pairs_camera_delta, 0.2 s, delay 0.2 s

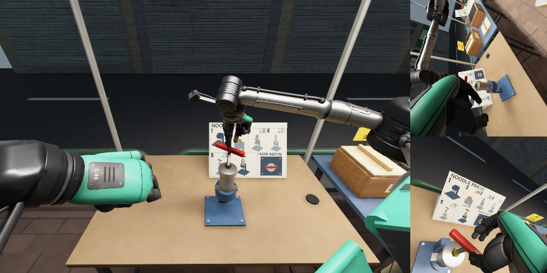R 86 17 592, 0 85 52, 43 -47 77, 25, tips 14 25 124, 25 63 125, 6 68 125, -10 40 64, -21 40 58. L -120 115 321, -12 48 87, -97 14 -21, 11, tips 15 -28 124, 15 -65 125, 6 -43 74, -10 -40 66, -21 -39 60. Base. Head -30 31. Camera 699, 0 -85 -52

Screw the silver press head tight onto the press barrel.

R: position x=+1 y=+2 z=-1 rotation rx=-0.1 ry=-42.8 rz=-26.0 grip=+2 thumb thumb_x=+1 thumb_y=+1 thumb_z=+0 index index_x=-1 index_y=+5 index_z=+0 middle middle_x=+0 middle_y=+1 middle_z=+0 ring ring_x=+0 ring_y=+0 ring_z=+2 little little_x=+0 little_y=+0 little_z=+2 | L: position x=+1 y=+0 z=+0 rotation rx=+0.0 ry=+0.0 rz=+0.1 grip=+1 thumb thumb_x=+0 thumb_y=+0 thumb_z=+0 index index_x=+0 index_y=+0 index_z=+0 middle middle_x=+0 middle_y=+0 middle_z=+0 ring ring_x=+0 ring_y=+0 ring_z=-1 little little_x=+0 little_y=+0 little_z=+0 | base forward=+0 left=+0 turn_left=+0.0
